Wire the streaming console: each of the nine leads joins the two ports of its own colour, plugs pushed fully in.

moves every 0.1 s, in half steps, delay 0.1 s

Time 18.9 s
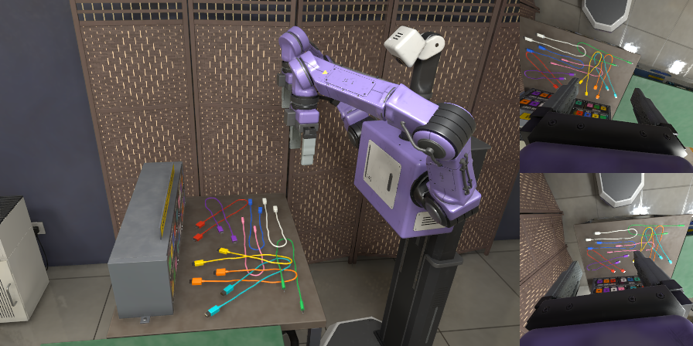C527 R525601558500600500522500402094e560581625 L527606483500600500521500402094e590568430

hold
B500500505
B500500517
B500500534
R501500496 L501500496 B500500549
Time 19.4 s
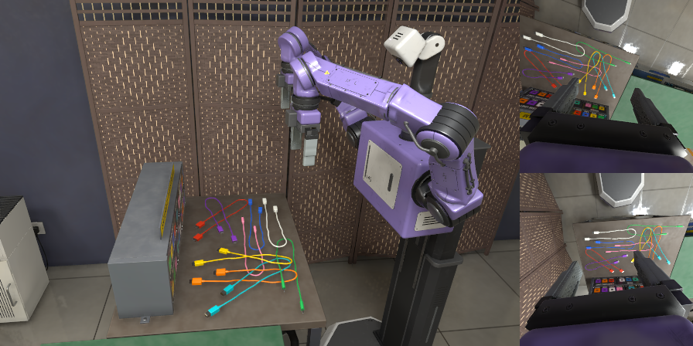C527 R524601555500600500525500403094e559581624 L528606481500600500524500403094e592568430

B500500561
R500500494 L502500493 B500500569
B500500573
B500500572
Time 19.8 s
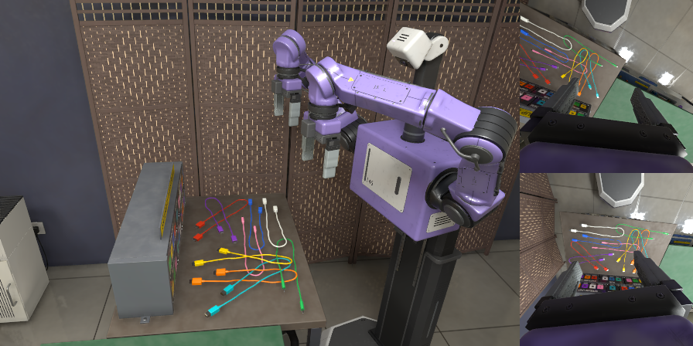C527 R520601536500600500542500409094e543581612 L538606463500600500541500409094e608568425

B500500567
B500500557
B500500543
L499500503 B500500527
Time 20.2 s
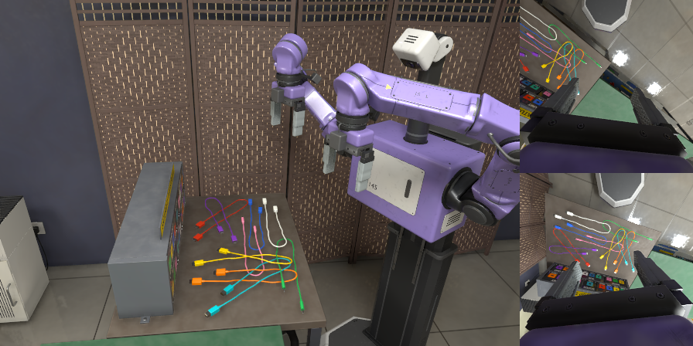C527 R519601516500600500558500418094e527581594 L551606448500600500557501418094e628568424

R499500504 L497500505
hold
hold
R499500503
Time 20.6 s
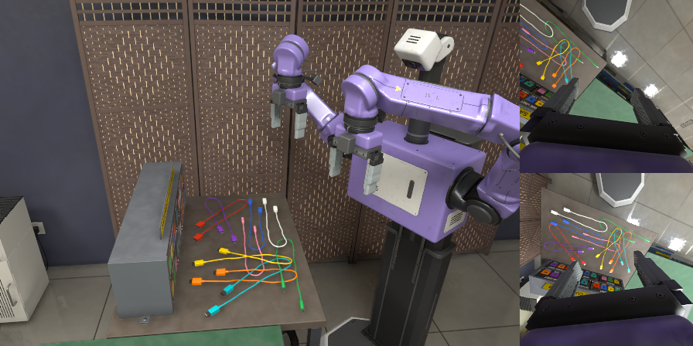C527 R520601513500600500560500420094e524581589 L553606446500600500560500420094e632568424

hold
hold
hold
hold
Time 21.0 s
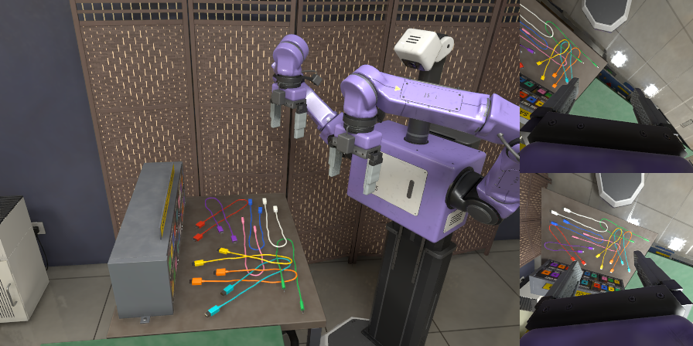C527 R520601513500600500560500420094e524581590 L553606446500600500560500420094e632568424

R497504503500500500460
R480522510497498503460
R459544517492494507460
R437566528488492510476
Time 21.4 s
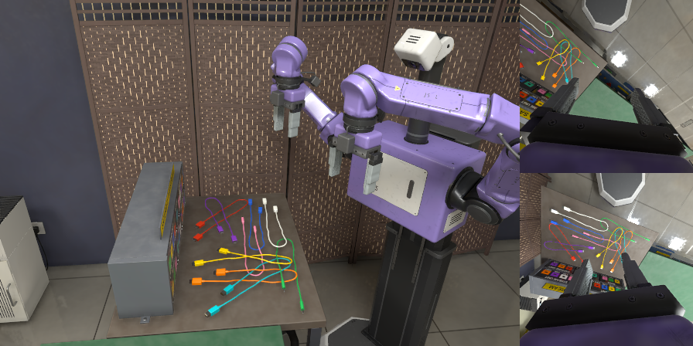C527 R518603514499600499561500420054e524582590 L553606446500600500560500420094e632568424

R423580535485490513500
R418586538485490513500
R418586538486490515500
R421586535486490515500
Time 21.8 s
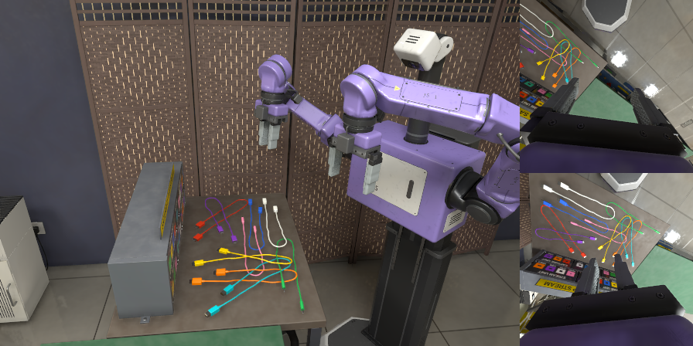C527 R504617520492599490565498424030e519597600 L553606446500600500560500420094e632568424

R421586535486490515500
R421586535486490515500
R420584538484490516500
R418584538484490516500
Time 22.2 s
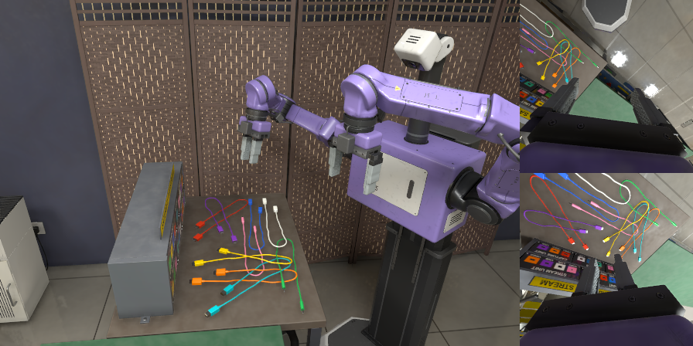C527 R490633527484597480570497429030e520613610 L553606446500600500560500420094e632568424

R420584538484490516500
R419586536486490515500
R419586536486490515500
R419584536486490515500
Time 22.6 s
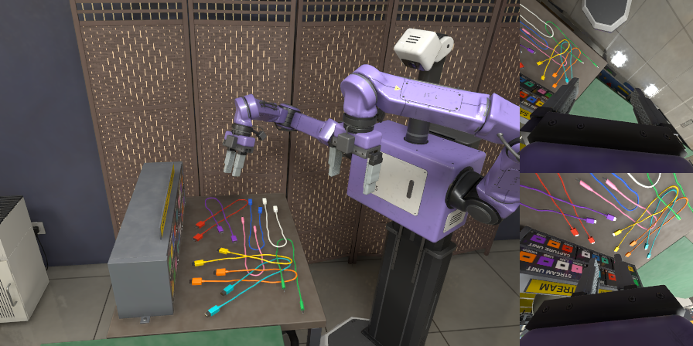C527 R475648534477593470575497434030e527625618 L553606446500600500560500420094e632568424

R419584536484490516500
R419584536484490516500
R421586535484490516500
R425590528483490514500e513510508
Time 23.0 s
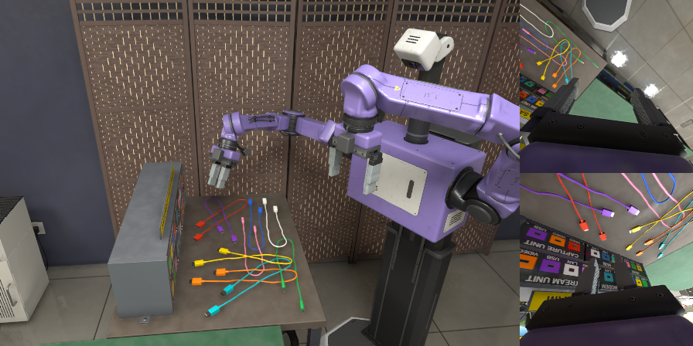C527 R461664540472587460580498440030e533632622 L553606446500600500560500420094e632568424

R433594521485492513500
R447590510487492512500
R461574504489494512500
R479546498
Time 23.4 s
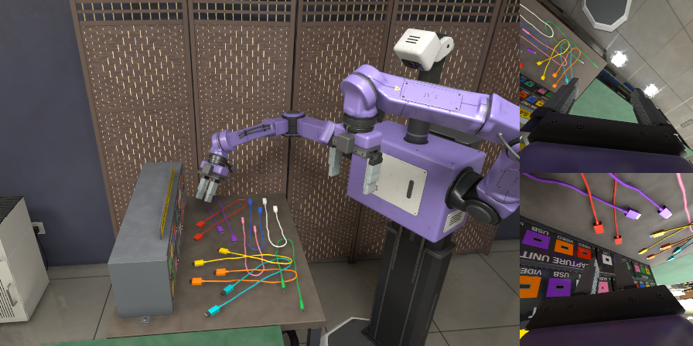C527 R450680544468581451583499445030e534633623 L553606446500600500560500420094e632568424

hold
hold
hold
hold
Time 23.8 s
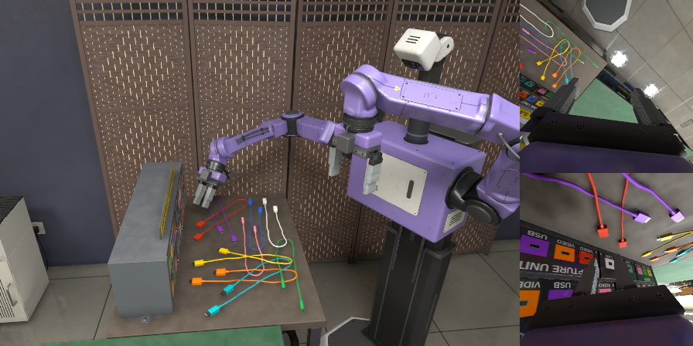C527 R448684544466579449584500445030e533633623 L553606446500600500560500420094e632568424

R499524498502502499500
R499548498505502496500
R499572498506504494500
R499574498508504493500
R497566497
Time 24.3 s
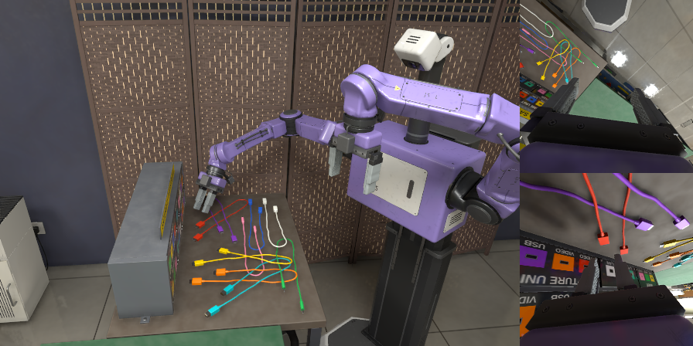C527 R448691544467581451583500444030e531632621 L553606446500600500560500420094e632568424

R497550497
R499532496
R501518497
hold
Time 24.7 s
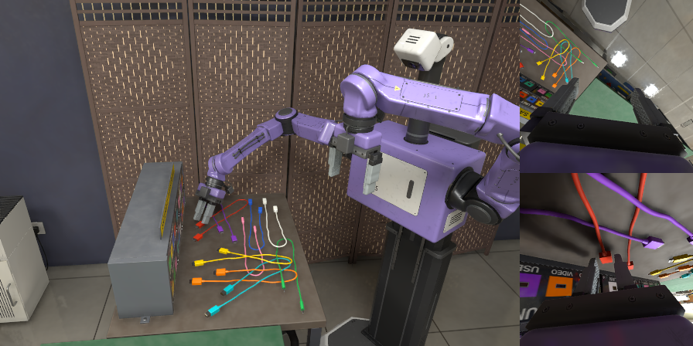C527 R447702543468583453582500443030e527630618 L553606446500600500560500420094e632568424

hold
hold
R500500500500500500470
hold
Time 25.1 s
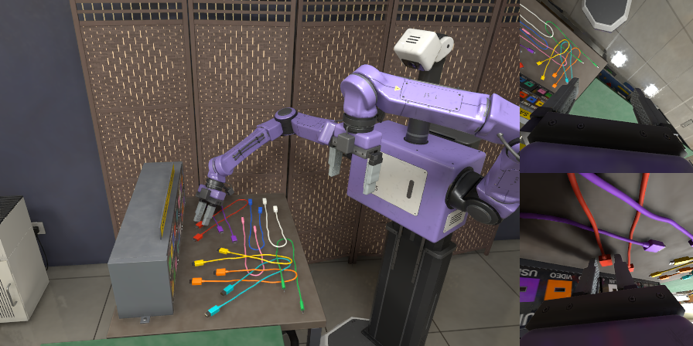C527 R447702543468582453582500443030e527630618 L553606446500600500560500420094e632568424

hold
hold
R501490502497504503500
R503474503492510507500
R504464505490520507500
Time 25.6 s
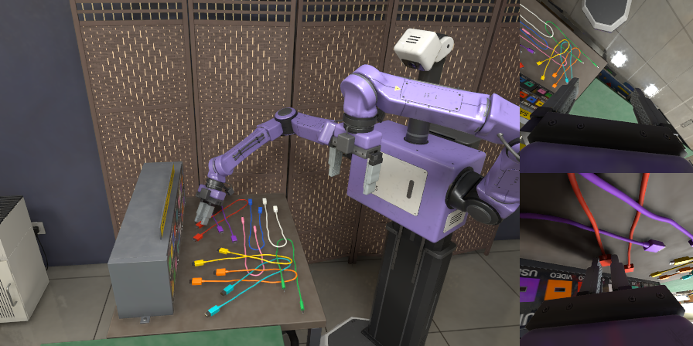C527 R447702543467582453582500443020e528630618 L553606446500600500560500420094e632568424

R503466503493530504500
R501476502497538503500
R495482497500540500500
R491484497500542500500
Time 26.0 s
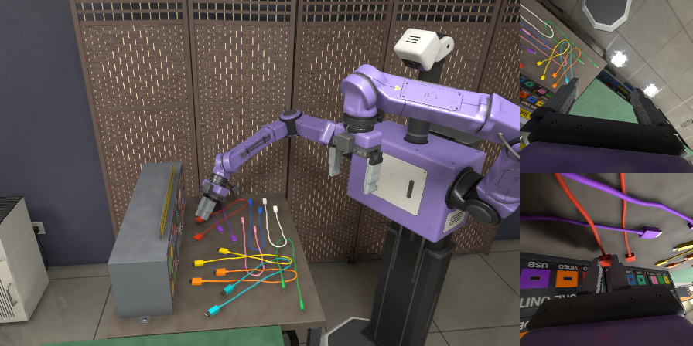C527 R448697544457579456572500430020e532633622 L553606446500600500560500420094e632568424

R486486494500542500500
R486488494500542500500
R484490495500542500500
R482490495498544501500
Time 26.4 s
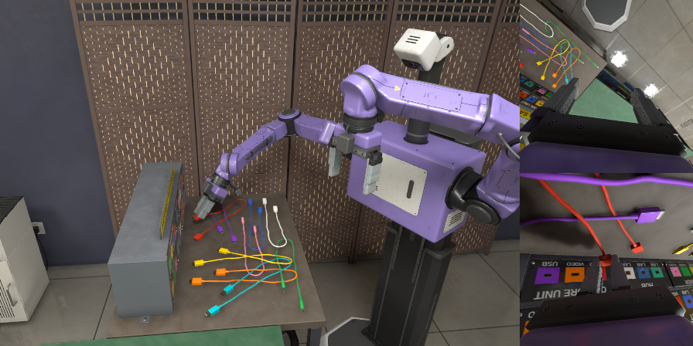C527 R446694543447579468551500414020e530631620 L553606446500600500560500420094e632568424

R480492496498544501500
R479494498500542500500
R479496500500542500500
R484498501500534500500
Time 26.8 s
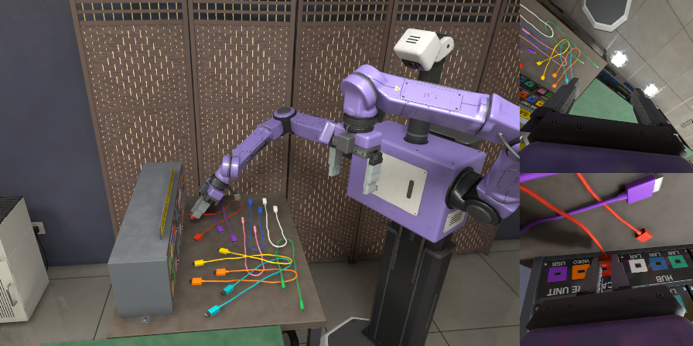C527 R442693542441579483527499404020e525628616 L553606446500600500560500420094e632568424

R490500501
R496500501500508500500
hold
hold
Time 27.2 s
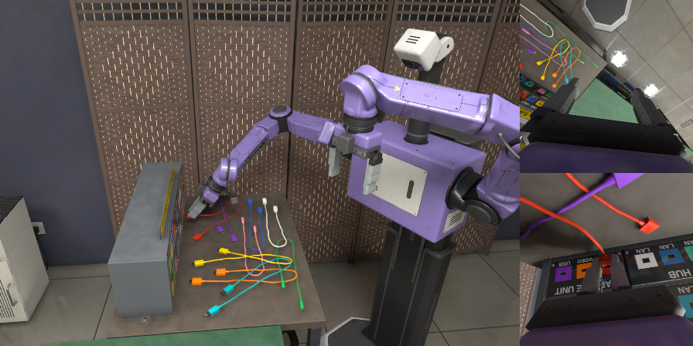C527 R440693543439579492512499401020e521626612 L553606446500600500560500420094e632568424

hold
R496500499
R492500500
R487502500
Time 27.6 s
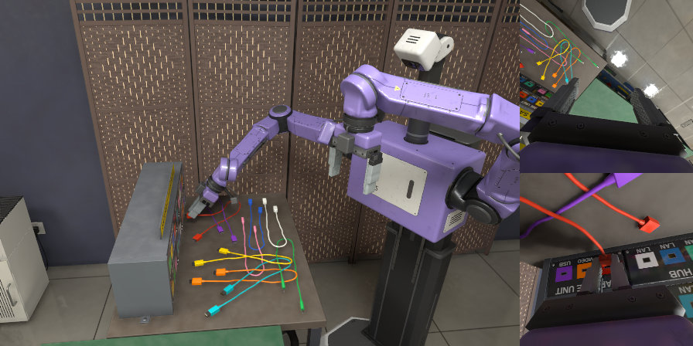C527 R439693543439579492512499401020e521626612 L553606446500600500560500420094e632568424

R485500500
R482500497501500502500
R480500498
R478504496501500497500
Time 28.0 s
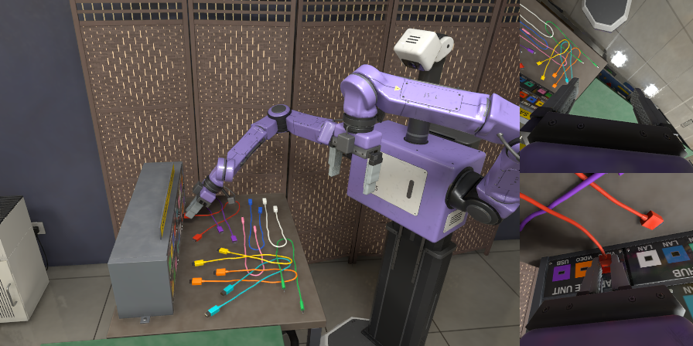C527 R437693543439579492512500401020e520625611 L553606446500600500560500420094e632568424

R472506498500500494500
R470510497499500503500
R465512496498500513500
R474514498498500515500
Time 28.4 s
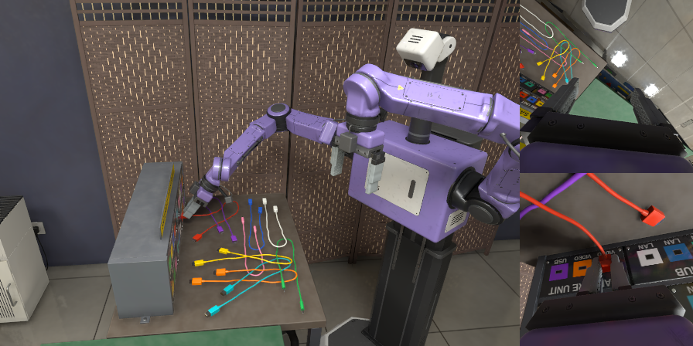C527 R435693542440580492512500401020e518623608 L554605446499600500560501420094e632568424

hold
hold
hold
hold
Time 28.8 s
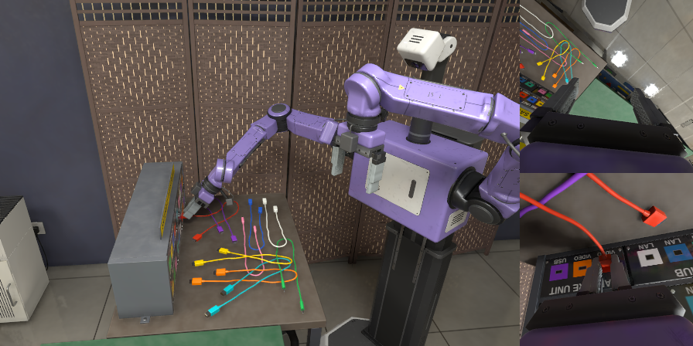C527 R435693542437577492512500401020e518624609 L554605446499600500560501420094e632568424

R472510498501500497500
R472510498501500491500
R470510499499502498500
R472510498499502509500
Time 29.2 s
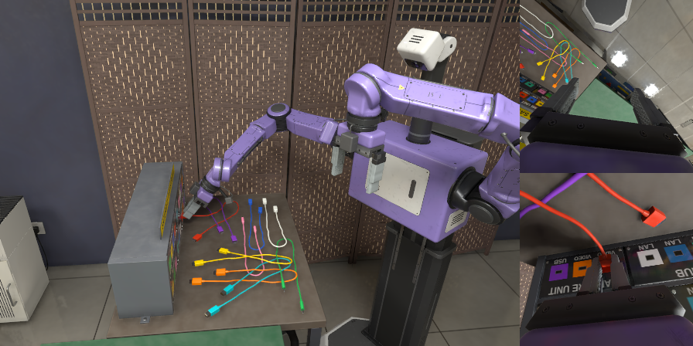C527 R435693542441580493512500401020e517623608 L554605446499600500560501420094e632568424

R485504498497500511500
R496498499499500504500
R500498500
R502498499500500500510
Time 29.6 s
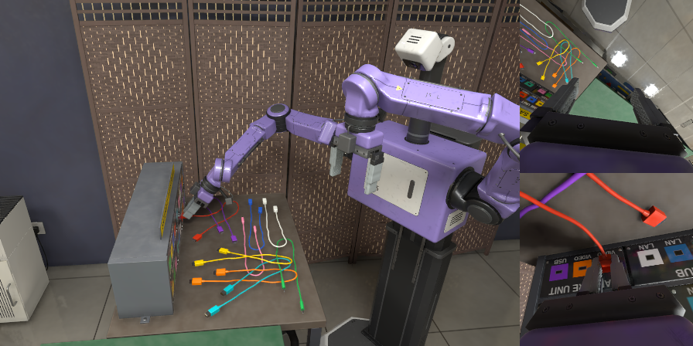C527 R435693542439579493512500401020e518624609 L553606446500600500560500420094e632568424

R502498499
R503498501
L500500500
R504496501
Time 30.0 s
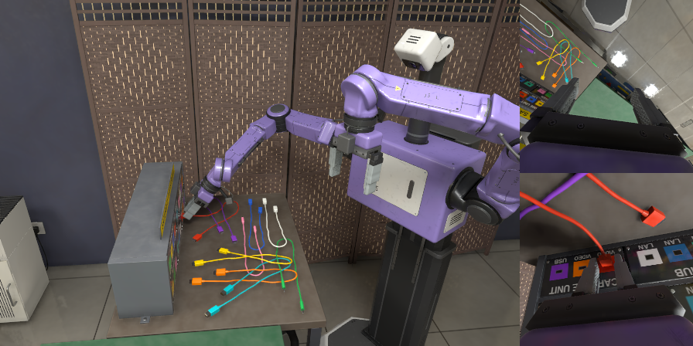C527 R435693542439579493512500401030e518624609 L553606446500600500560500420094e632568424

R522478504
R543458503498496501496
R547458498498476501500
R541474491500452500500
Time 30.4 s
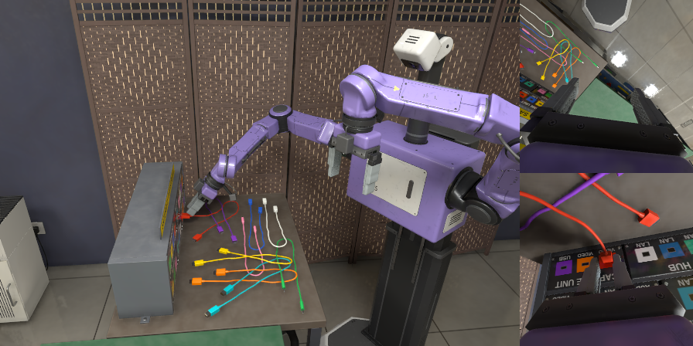C527 R440688543439579491513499401026e521625613 L552606446500600500560500420094e632568424

R530492489502436499500
R525498486500430500500
R527502485500428500500
R529502487500426500500
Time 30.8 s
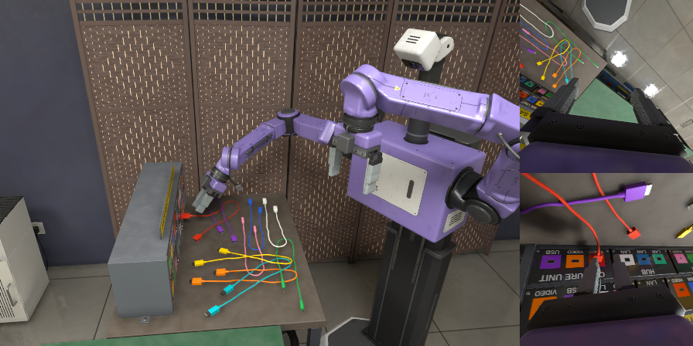C527 R446686541447579470549500413026e529631620 L553606446500600500560500420094e632568424

R532500488500426500500
R532500490500426500500
R534500489500426500500
R534502489500426500500
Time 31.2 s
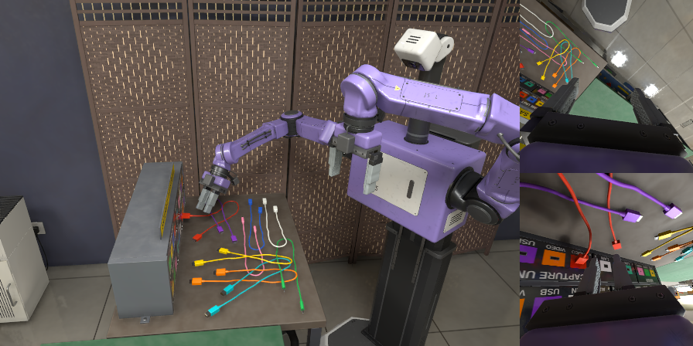C527 R451687539465579449582500443026e533633622 L553606446500600500560500420094e632568424

R535502491500426500500
R536500493500428500500
R536500493500428500500
R534504496500428500500
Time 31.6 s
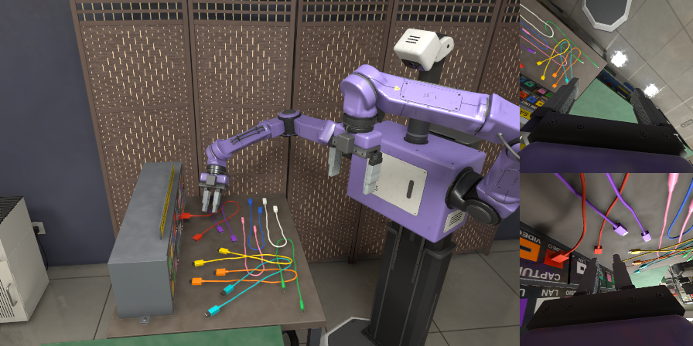C527 R458687537491579440599500485026e530632620 L553606446500600500560500420094e632568424

R530506497500426500500
R529510499500430500500
R525522499500444500500
R523534499500464500500
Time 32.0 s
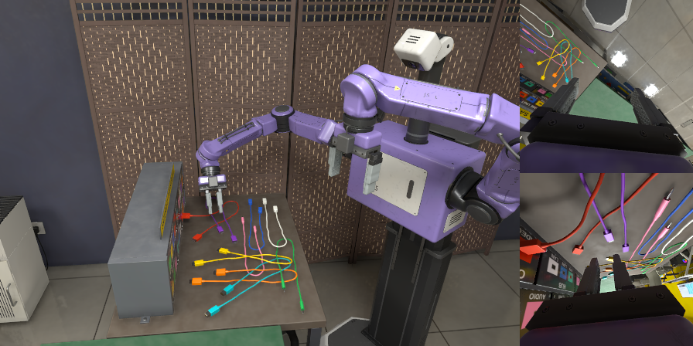C527 R463688537518579442596500529026e523626614 L553606446500600500560500420094e632568424

R516530499500482500500
hold
hold
hold
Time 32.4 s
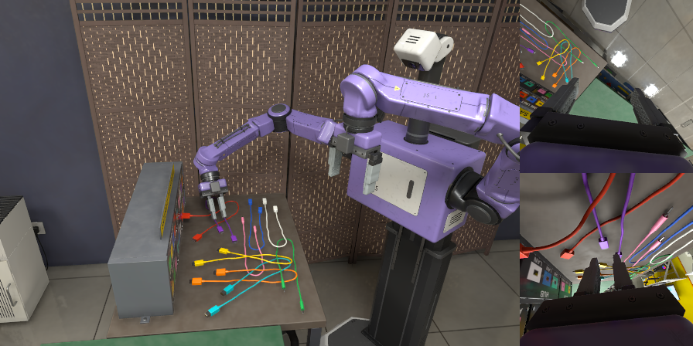C527 R466693537525579444592500540026e520624611 L553606446500600500560500420094e632568424

hold
R499520498503500501500
R499542498506502505500
R499554498508502504500
R501548497
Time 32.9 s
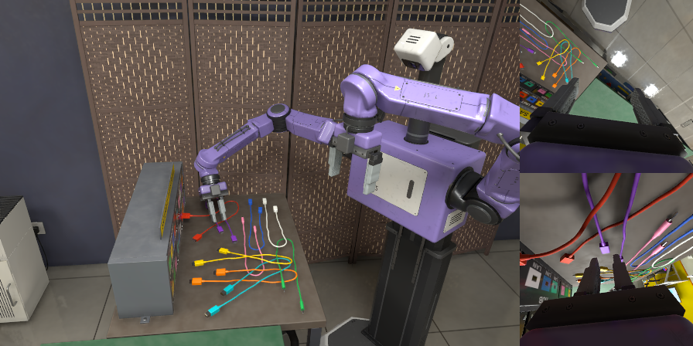C527 R465697536523581446592500540026e519624610 L553606446500600500560500420094e632568424

R501530497
R501516497500500500474
hold
R500502500
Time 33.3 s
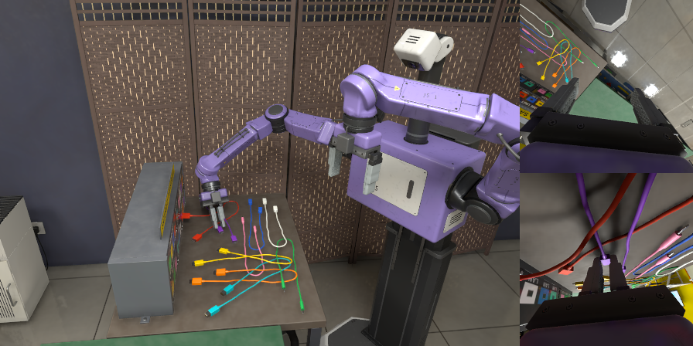C527 R466702536523581447592500539016e517624608 L553606446500600500560500420094e632568424

hold
R499500503
R490486522496500499500
R481466546492500496500
R472436565492500496500
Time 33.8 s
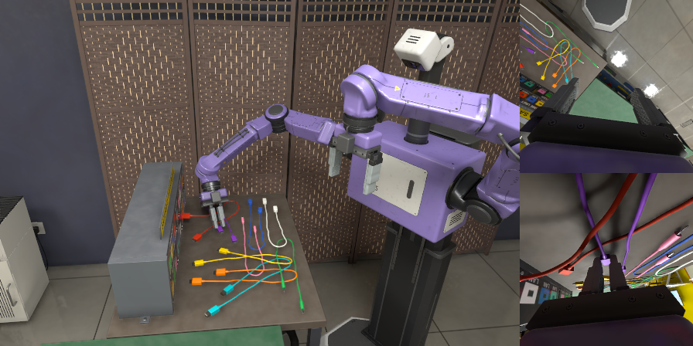C527 R465702537523581446592500539016e517624608 L553606446500600500560500420094e632568424

R470420570495502497500
R468430560497518499500
R470454545500538500500
R474476529500556500500
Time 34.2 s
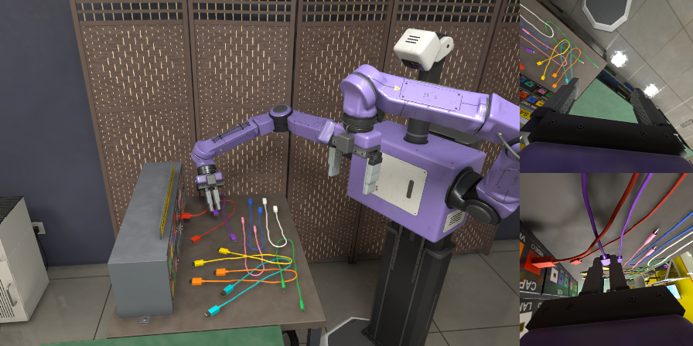C527 R460690549522578442593500536016e522626613 L553606446500600500560500420094e632568424

R475488520500564500500
R476492518500568500500
R476496518500570500500e552534534
R477498520500570500500
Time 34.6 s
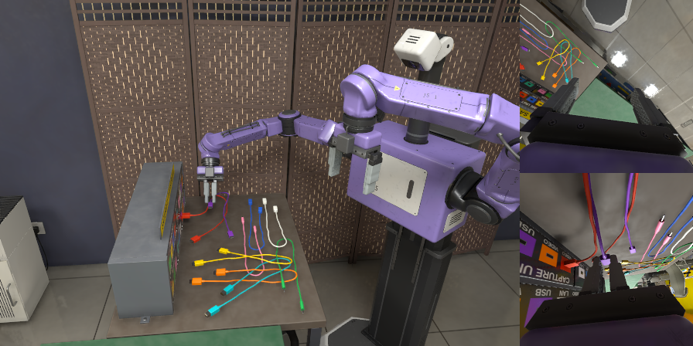C527 R455687553500579438600500500016e531633621 L553606446500600500560500420094e632568424

R477500520500570500500
R476498522500570500500
R476498522500570500500
R477500526500570500500
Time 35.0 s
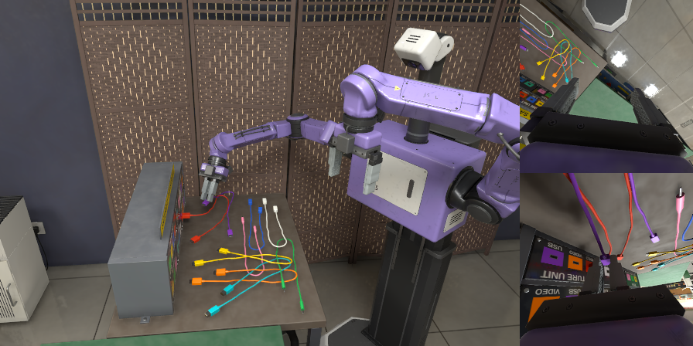C527 R451687557474579444590500457016e540637626 L553606446500600500560500420094e632567424

R479500526500570500500
R479500527500570500500
R479498527500570500500
R481500527500570500500
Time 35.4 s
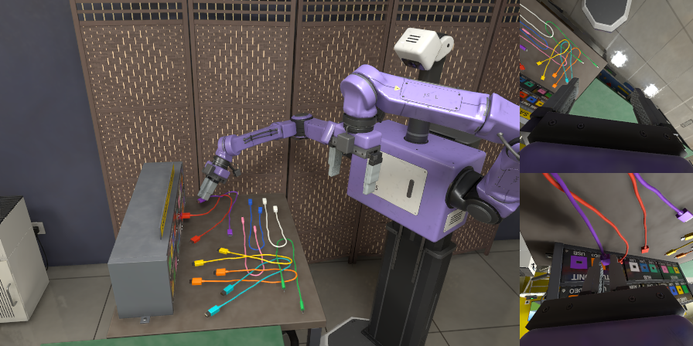C527 R447687562453579460564500423016e544637628 L553606446500600500560500420094e632567424

R481502525500570500500
R478512524500564500500
R476524522500554500500
R469530514500536500500
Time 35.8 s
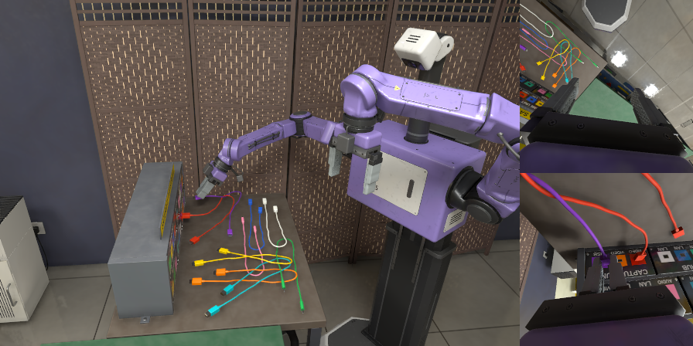C527 R443687566441579483527500404016e542635627 L553606446500600500560500420094e632567424

R464530505
R472520498
hold
R497500499
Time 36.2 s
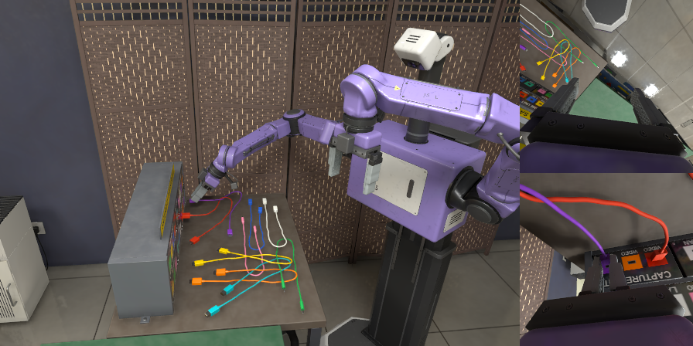C527 R437692568439579493511500401016e535633624 L553606446500600500560500420094e632567424

hold
hold
R496498499
R491498499
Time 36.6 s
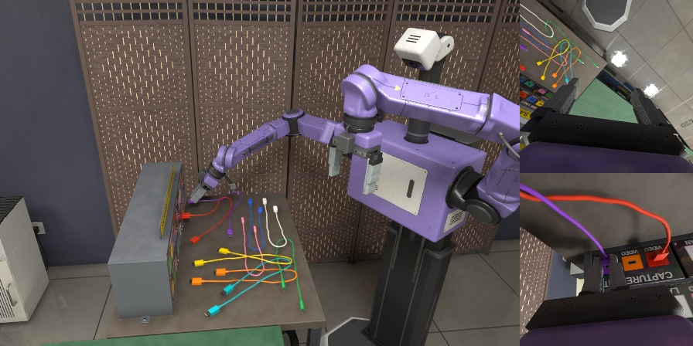C527 R437692568439579493511500401016e535632624 L553606446500600500560500420094e632567424

R489498497
R487498498
R484500497501500502500
R480500496
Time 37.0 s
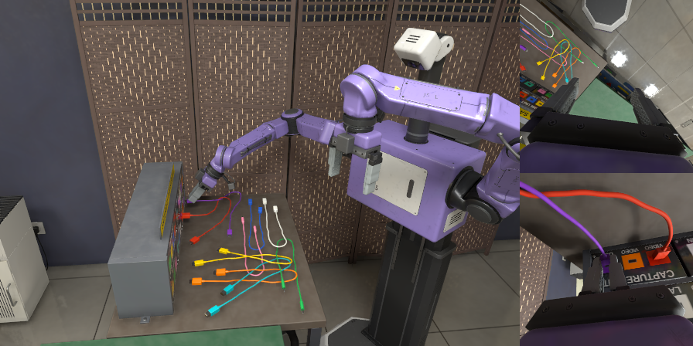C527 R435692568439579493511499401016e533632623 L553606446500600500560500420094e632567424

R478504496501500497500
R474506496501500496500
R470510497499500503500
R468512497498500513500
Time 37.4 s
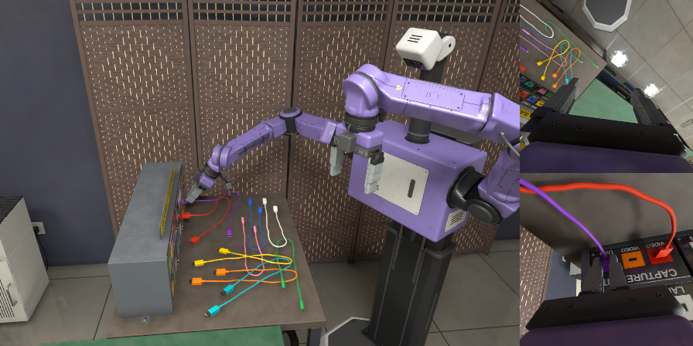C527 R433692567440580493511500401016e530630621 L554606446499600500560500420094e632567424

R474512498498500515500
hold
hold
hold
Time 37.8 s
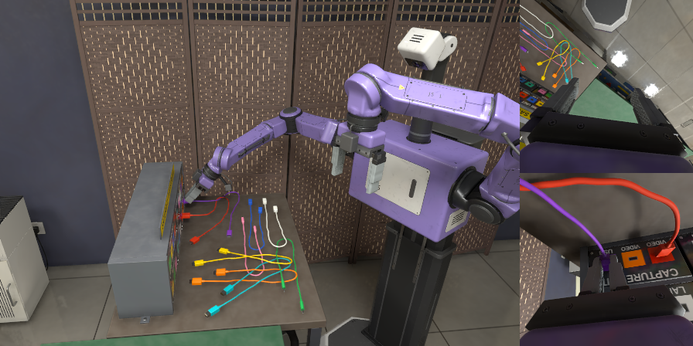C527 R432692567437577493512500401016e530630621 L554605446499600500560501420094e632567424

hold
R487504500500500500500
R498500501501500496500
R503498501
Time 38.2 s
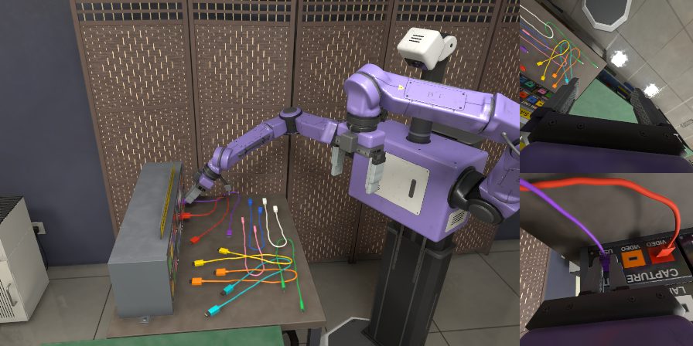C527 R432692567437577493511500401016e530630621 L554605446499600500560501420094e632567424

R504498501499500498510
hold
hold
R503500501
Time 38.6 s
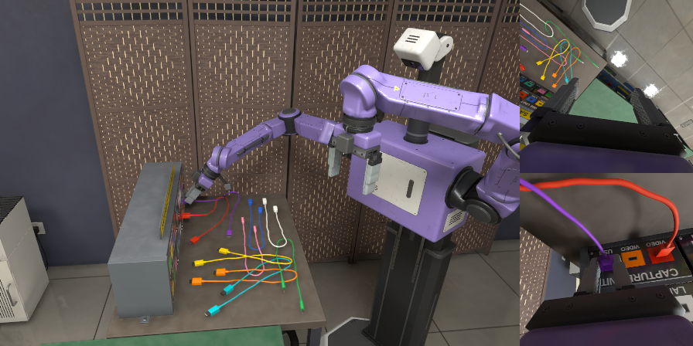C527 R432692567439579493511500401026e531631621 L553606446500600500560500420094e632567424

R505498503
R521480502
R540460494500500500504
R556460464
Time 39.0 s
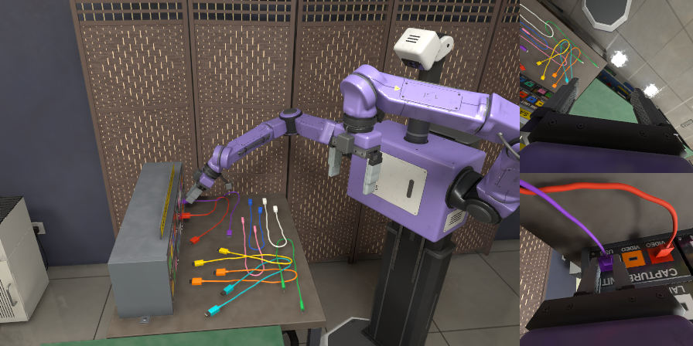C527 R434691567439579493511500401026e533631622 L552606446500600500560500420094e632567424

R561474428500502500500
R561492401
R558500392
R558504390499502498500
